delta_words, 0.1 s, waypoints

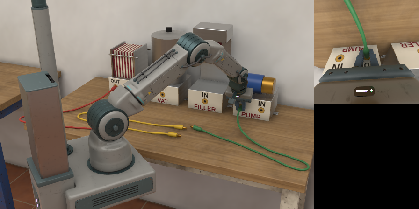R 353 841 1719, 18 90 40, -91 0 41, 17. Base. Camera 898, -1 43 90, 100 3 0

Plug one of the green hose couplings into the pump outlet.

R right 1 up 1 tipaway 0 close 17 B501500500
